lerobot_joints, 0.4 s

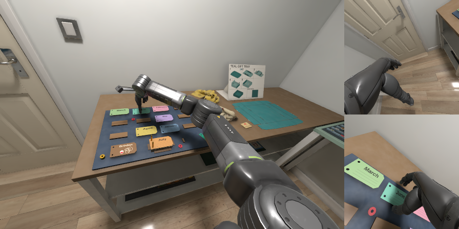R joints 91 35 -74 67 50 -73 53, 713 -285 50, 1 0 -100, 94 -35 1, 69, tips 15 4 124, 24 89 125, 6 89 125, -10 40 66, -21 39 60. L joints 134 85 -79 105 92 -98 20, 405 450 288, 0 0 -100, -100 0 0, 96, tips 15 12 123, 21 -106 124, 4 -106 125, -13 -107 122, -28 -104 102. Torso joints 177. Base. Head -38 30. Camera 153 -54 470, 59 -53 -61, -60 -79 11
{"right_j1.pos": 91.2, "right_j2.pos": 35.1, "right_j3.pos": -73.8, "right_j4.pos": 66.8, "right_j5.pos": 49.6, "right_j6.pos": -73.2, "right_j7.pos": 53.0, "right_grip.pos": 72, "right_thumb_x.pos": 15.0, "right_thumb_y.pos": 4.4, "right_thumb_z.pos": 124.4, "right_index_x.pos": 23.7, "right_index_y.pos": 88.8, "right_index_z.pos": 125.5, "right_middle_x.pos": 6.5, "right_middle_y.pos": 88.8, "right_middle_z.pos": 125.5, "right_ring_x.pos": -9.8, "right_ring_y.pos": 39.7, "right_ring_z.pos": 66.0, "right_little_x.pos": -20.9, "right_little_y.pos": 38.8, "right_little_z.pos": 59.8, "left_j1.pos": 134.3, "left_j2.pos": 85.3, "left_j3.pos": -78.8, "left_j4.pos": 105.2, "left_j5.pos": 92.1, "left_j6.pos": -98.3, "left_j7.pos": 20.1, "left_grip.pos": 100, "left_thumb_x.pos": 15.1, "left_thumb_y.pos": 12.0, "left_thumb_z.pos": 123.1, "left_index_x.pos": 21.1, "left_index_y.pos": -105.7, "left_index_z.pos": 124.2, "left_middle_x.pos": 4.0, "left_middle_y.pos": -106.2, "left_middle_z.pos": 125.3, "left_ring_x.pos": -12.5, "left_ring_y.pos": -106.9, "left_ring_z.pos": 121.5, "left_little_x.pos": -28.1, "left_little_y.pos": -104.4, "left_little_z.pos": 102.2, "t1.pos": 176.5, "forward.pos": 0.0, "left.pos": 0.0, "turn_left.pos": 0.0, "pan.pos": -37.7, "tilt.pos": 30.2}

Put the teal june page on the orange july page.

{"right_j1.pos": 88.7, "right_j2.pos": 35.1, "right_j3.pos": -74.1, "right_j4.pos": 66.7, "right_j5.pos": 48.0, "right_j6.pos": -71.1, "right_j7.pos": 54.2, "right_grip.pos": 73, "right_thumb_x.pos": 15.1, "right_thumb_y.pos": 4.4, "right_thumb_z.pos": 124.4, "right_index_x.pos": 23.7, "right_index_y.pos": 89.0, "right_index_z.pos": 125.5, "right_middle_x.pos": 6.4, "right_middle_y.pos": 88.9, "right_middle_z.pos": 125.5, "right_ring_x.pos": -9.8, "right_ring_y.pos": 39.8, "right_ring_z.pos": 65.9, "right_little_x.pos": -20.7, "right_little_y.pos": 38.7, "right_little_z.pos": 59.8, "left_j1.pos": 134.3, "left_j2.pos": 85.3, "left_j3.pos": -78.8, "left_j4.pos": 105.2, "left_j5.pos": 92.1, "left_j6.pos": -98.3, "left_j7.pos": 20.1, "left_grip.pos": 100, "left_thumb_x.pos": 15.1, "left_thumb_y.pos": 12.0, "left_thumb_z.pos": 123.1, "left_index_x.pos": 21.1, "left_index_y.pos": -105.7, "left_index_z.pos": 124.2, "left_middle_x.pos": 4.0, "left_middle_y.pos": -106.2, "left_middle_z.pos": 125.3, "left_ring_x.pos": -12.5, "left_ring_y.pos": -106.9, "left_ring_z.pos": 121.5, "left_little_x.pos": -28.1, "left_little_y.pos": -104.4, "left_little_z.pos": 102.2, "t1.pos": 176.5, "forward.pos": 0.0, "left.pos": 0.0, "turn_left.pos": 0.0, "pan.pos": -37.6, "tilt.pos": 30.2}
